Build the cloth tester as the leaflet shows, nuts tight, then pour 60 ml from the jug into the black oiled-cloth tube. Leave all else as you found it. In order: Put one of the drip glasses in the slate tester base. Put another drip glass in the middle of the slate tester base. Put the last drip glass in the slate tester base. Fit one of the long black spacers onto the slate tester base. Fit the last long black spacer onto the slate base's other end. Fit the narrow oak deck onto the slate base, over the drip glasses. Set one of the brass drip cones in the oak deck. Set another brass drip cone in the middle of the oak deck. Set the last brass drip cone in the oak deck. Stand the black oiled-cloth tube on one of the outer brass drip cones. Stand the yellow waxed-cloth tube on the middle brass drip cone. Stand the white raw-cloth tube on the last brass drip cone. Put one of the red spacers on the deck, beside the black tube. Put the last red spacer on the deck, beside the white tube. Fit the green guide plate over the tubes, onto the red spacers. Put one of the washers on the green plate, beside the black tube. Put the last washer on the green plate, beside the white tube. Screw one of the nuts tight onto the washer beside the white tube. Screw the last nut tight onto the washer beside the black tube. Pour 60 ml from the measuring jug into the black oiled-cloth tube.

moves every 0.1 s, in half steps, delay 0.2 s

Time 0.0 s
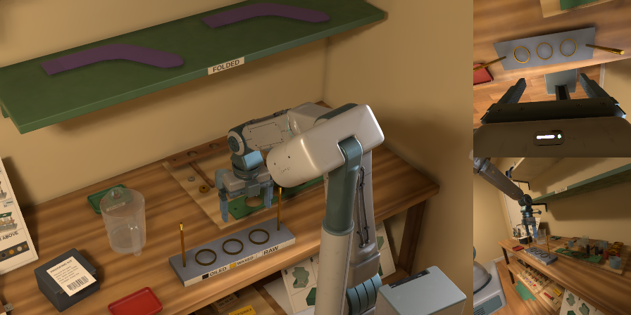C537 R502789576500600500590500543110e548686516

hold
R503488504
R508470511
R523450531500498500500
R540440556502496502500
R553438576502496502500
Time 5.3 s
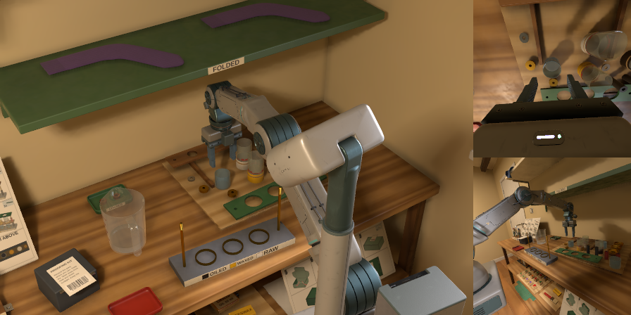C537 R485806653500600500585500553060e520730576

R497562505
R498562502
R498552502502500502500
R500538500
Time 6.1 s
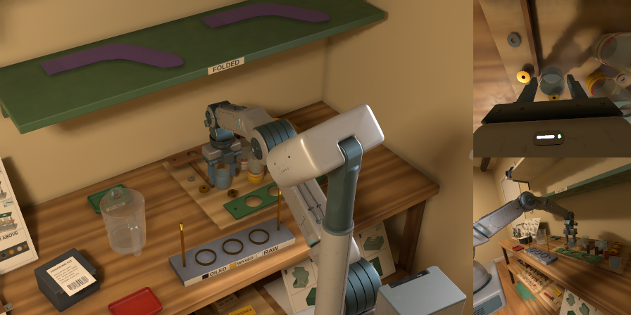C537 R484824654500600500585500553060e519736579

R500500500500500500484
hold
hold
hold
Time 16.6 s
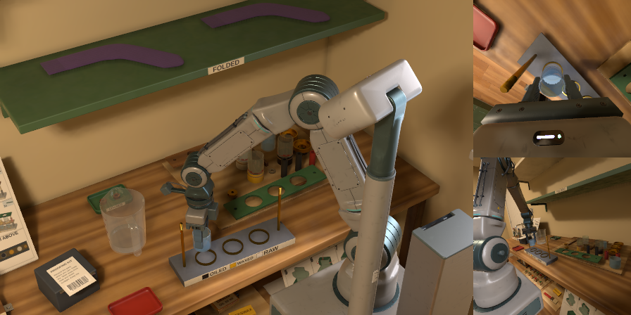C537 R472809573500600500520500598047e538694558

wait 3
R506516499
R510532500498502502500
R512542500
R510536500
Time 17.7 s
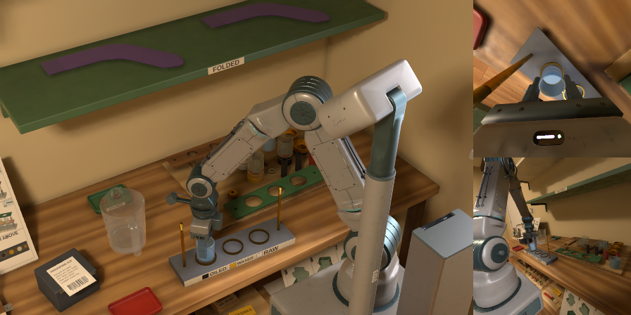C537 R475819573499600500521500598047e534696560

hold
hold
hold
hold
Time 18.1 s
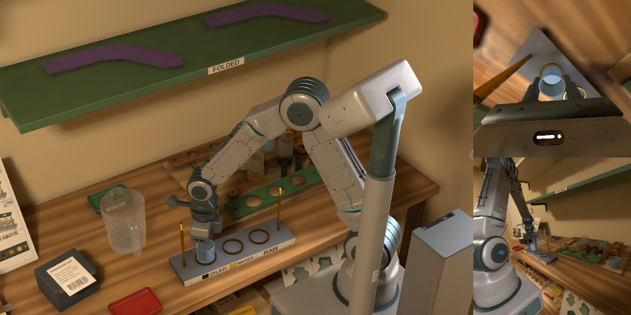C537 R474820572499600500521500598047e533697560

R500500500
hold
hold
R500500500500500500510
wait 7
R502480500
R502458502
R507436507
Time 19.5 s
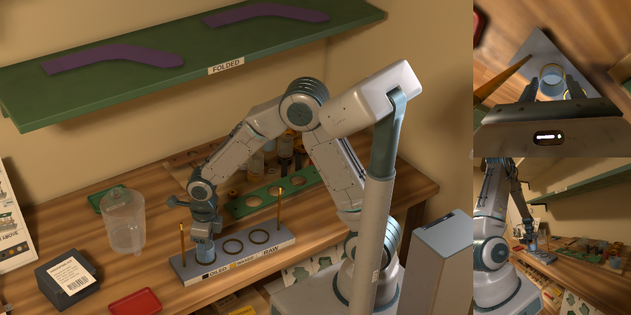C537 R475820572499600500521500598057e534697560

R517432517500502500500
R539444542500506500500
R562464565500512500500
R576484581500514498500
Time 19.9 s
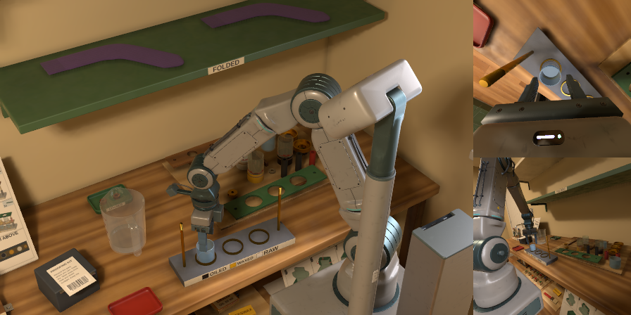C537 R476810574499600500521500598057e541693558

R579492584500514498500
R579498584500514500500
R581500584500514500503
R581502586500514500500
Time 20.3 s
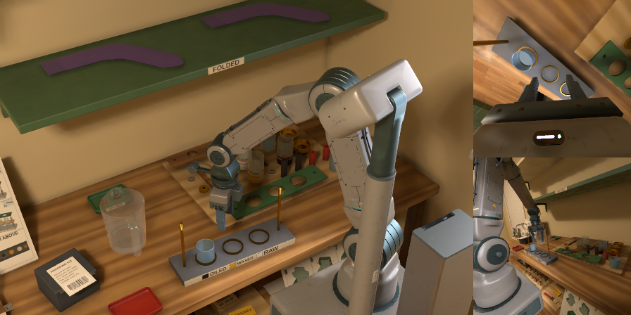C537 R490805588499600500529500596057e550690558

R581502586500514498500
R581502586502516498500
R581502586502516500500
R581502584502514500500
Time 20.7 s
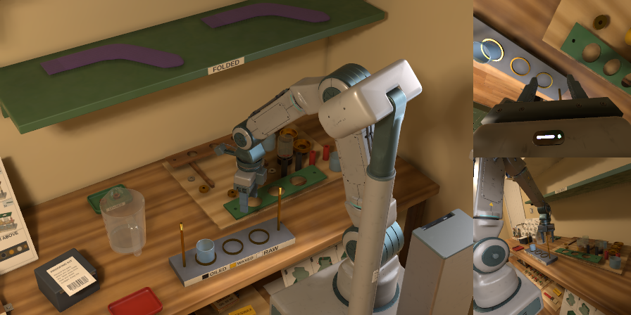C537 R508805608499600499540501592060e557689562

R581502584500514500500
R581500586500514498500
R581502586500514498500
R581502586500514500500
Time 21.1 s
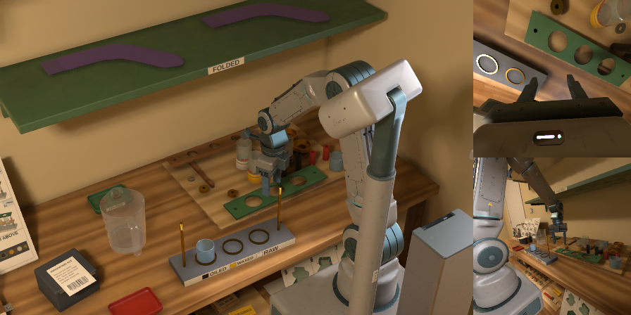C537 R522805622499600500548501588060e559690566

R581502584500514500500
R581502584502514500500
R581502584502514498500
R581502584500516500500
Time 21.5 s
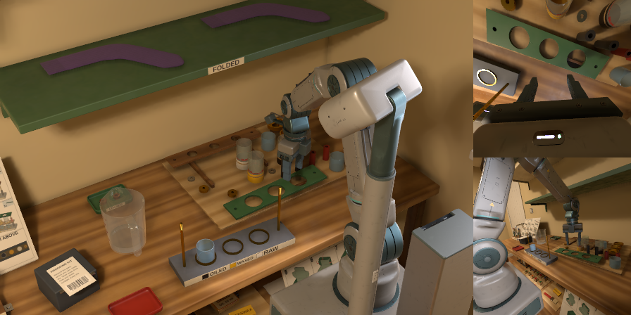C537 R538805639499600499556501583060e561692575

R581502586500516500500
R579502586502514500500
R579502584502514500500
R573502575500514500500
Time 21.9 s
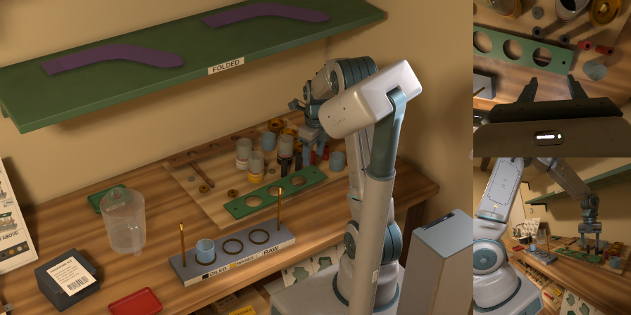C537 R556806659499600499566501575060e565698589

R564504566500512500500
R544502547
R527502530502504500500
R514500514
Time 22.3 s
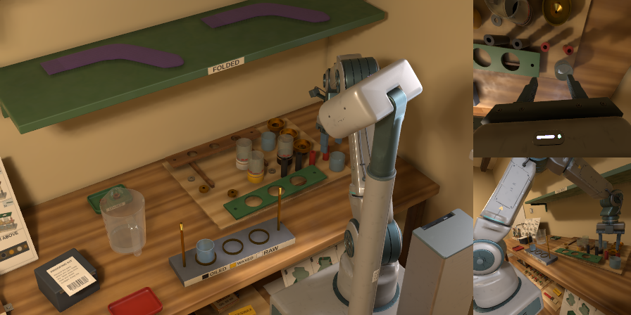C537 R570806673499600499572501569060e569705598

R505500505
hold
hold
hold
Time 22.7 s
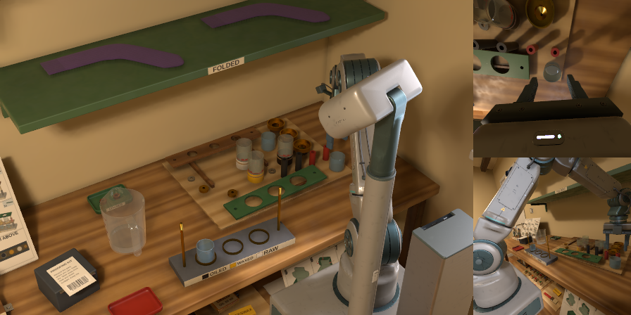C537 R573806676499600500573500569060e570705599

R502514498
R503530495500500498500e491510510
R507550493e491514518
R507558493
R505558495
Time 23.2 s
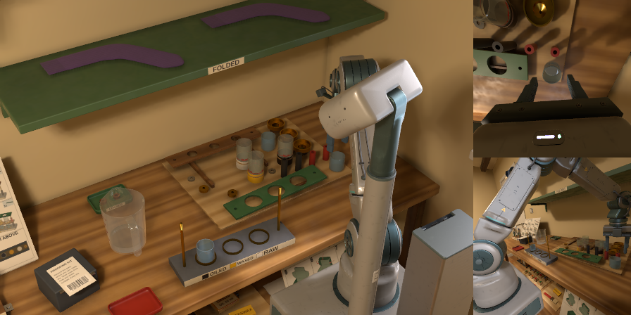C537 R573812675500600500573500569060e569707601

R502550498
R498538500
R500526500
hold
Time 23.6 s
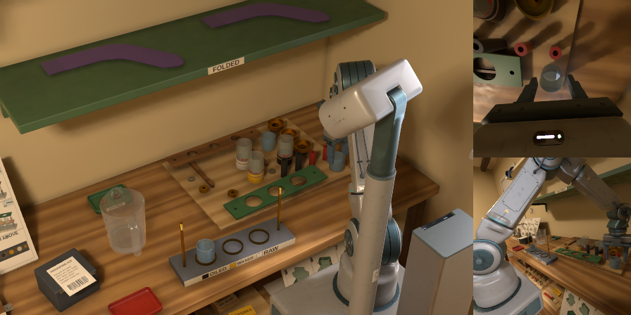C537 R574821675500600500573500569060e569710604

hold
hold
R500500500500500500484
hold
hold
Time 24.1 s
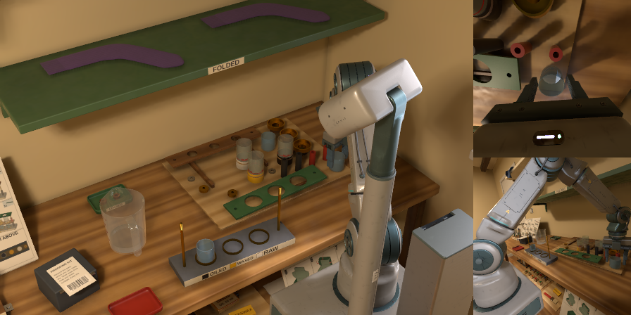C537 R574824675500600500573500569060e569711606

hold
hold
R500500500500500500495
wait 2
R498482498
R492462491
R473448472
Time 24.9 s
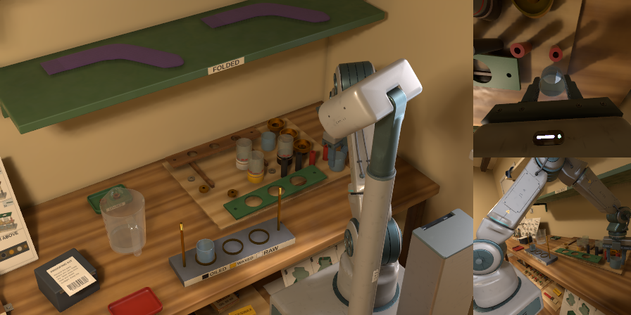C537 R574824675500600500573500569047e569711606

R453450449
R436460432
R428474421
R423486416
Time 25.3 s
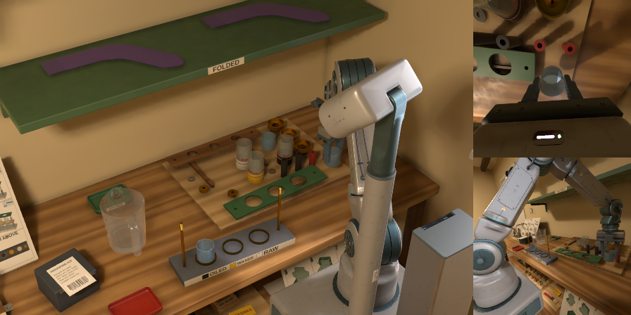C537 R568814668500600500573500569047e567705599

R423492416
R423496416498498500500
R423498416
R423500416
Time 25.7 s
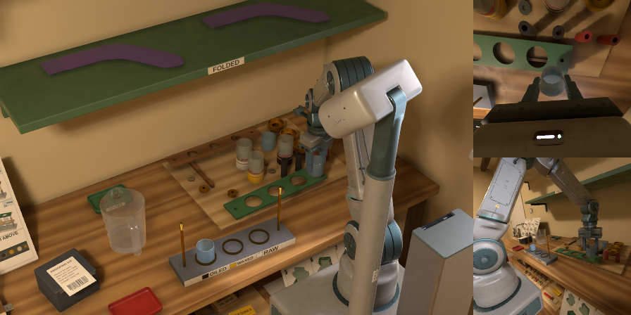C537 R551811649500600500572500569047e561696583

R423500416
R423500418
R423500418500498500500
R423500418
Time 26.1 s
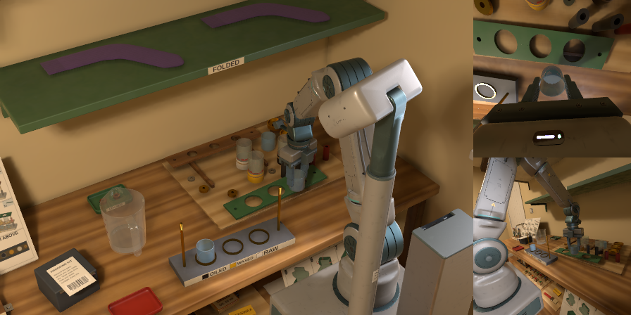C537 R537812634500600500572500569047e559693576

R423502416
R423500416
R423502416
R423500416
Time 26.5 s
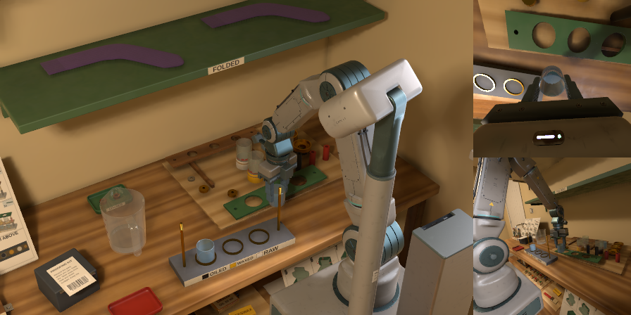C537 R522812617501600500572499570047e556691567

R423502416
R423500416498498502500
R425502417
R431500426
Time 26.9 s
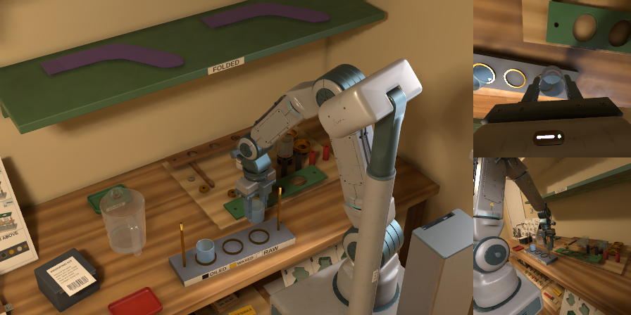C537 R507812601501600500572499570047e552690561

R441500437500498500500
R458500454
R475502470
R487500486
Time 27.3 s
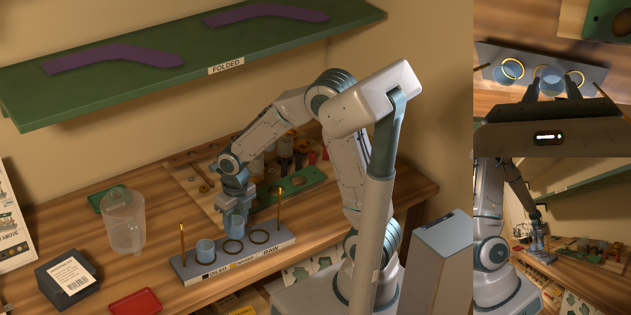C537 R493812586500600500571500571047e547690558

R495500495
hold
hold
hold
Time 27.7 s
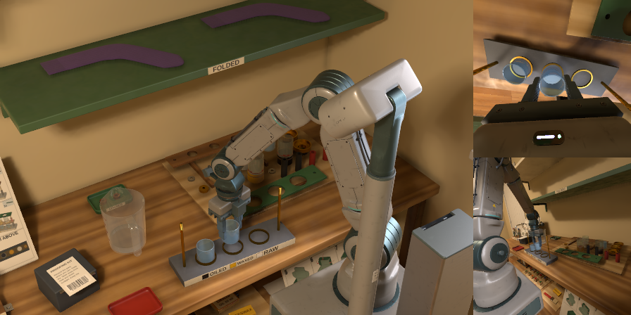C537 R491813583500600500570500571047e546691557

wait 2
R504508497
R507518495
R509524492
R507522493
R503520495
